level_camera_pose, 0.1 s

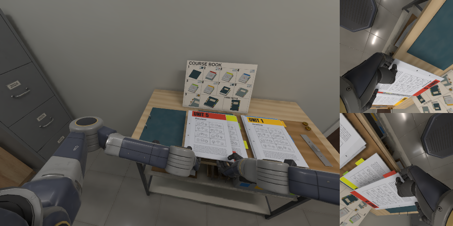R 236 502 315, -16 28 95, 5 96 -27, 0, tips 22 67 105, 22 75 126, 3 75 127, -12 79 122, -27 80 109. L 97 502 340, 49 28 83, 14 -96 24, 0, tips 22 -67 105, 22 -75 126, 3 -75 127, -13 -79 122, -27 -80 109. Base. Camera 593, 0 66 75, 100 0 0
R559626329484528595505596473000t500500500i500500500m500500500r500500500l500500500 L524626335549528583514404524000t500500500i500500500m500500500r500500500l500500500 B500500500

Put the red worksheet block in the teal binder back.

R547626334484528595505596473000t504518475i500484497m501486496 L512626340549528583513404525000t505481475i500515497m501515496
